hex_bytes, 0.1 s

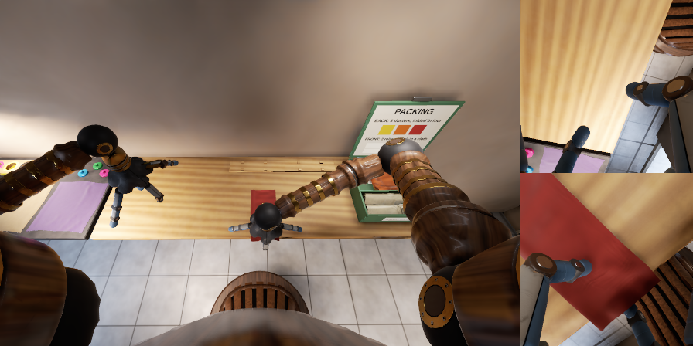R 25 856 276, 0 99 17, 0 17 -99, 62, tips 0 -41 179, 146 0 158, 0 41 179, -146 0 158. L -412 664 354, 1 100 0, 87 0 -50, 79, tips 0 50 179, 146 0 157, 0 -49 179, -146 0 157. Base. Head 0 56. Camera 871, 0 83 56, 100 0 0

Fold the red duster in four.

7FC7F97FC7C28047FFAEF80080080080080080080080080080080080080080080080080080097B800800800800800800800800800800800800800800800800800
